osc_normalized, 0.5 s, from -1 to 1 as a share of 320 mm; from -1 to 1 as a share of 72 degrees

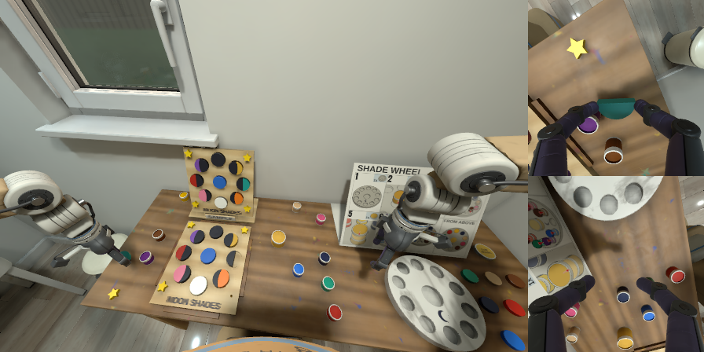R 306 -299 146, 0 0 -100, -87 49 0, 52, tips 0 -35 146, 0 34 147. L 324 454 54, 0 0 -100, 52 85 0, 44, tips 0 31 146, 0 -29 146. Base. Camera 100 2 621, 73 1 -69, 1 -100 0

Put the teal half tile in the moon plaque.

[0.000, -0.001, 0.000, 0.000, 0.000, 0.000, 0.16, 0.000, 0.000, 0.000, 0.000, 0.000, 0.000, 0.013, -0.381, 0.090, 0.004, 0.004, -0.306, 0.54, 0.000, 0.000, 0.000, 0.000, 0.000, 0.000, 0.000, 0.000, 0.000]
